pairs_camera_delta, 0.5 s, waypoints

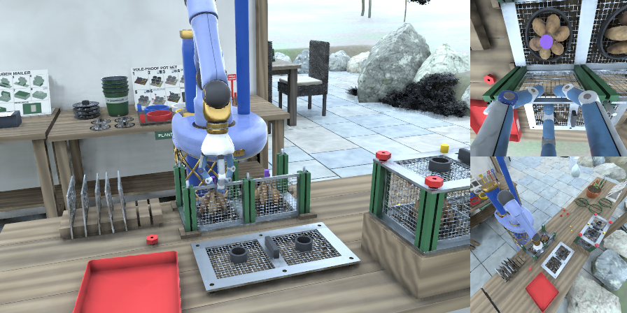R -46 80 1162, 1 97 23, 96 6 -28, 19, tips 0 -17 147, 15 9 146, -15 9 147. Base. Camera 584, -3 -94 -33

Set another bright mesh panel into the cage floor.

position x=-25 y=-31 z=-6 rotation rx=+0.7 ry=+8.0 rz=+2.2 grip=-1 thumb thumb_x=+0 thumb_y=+0 thumb_z=+0 index index_x=+0 index_y=+0 index_z=+0 middle middle_x=+1 middle_y=+0 middle_z=+0
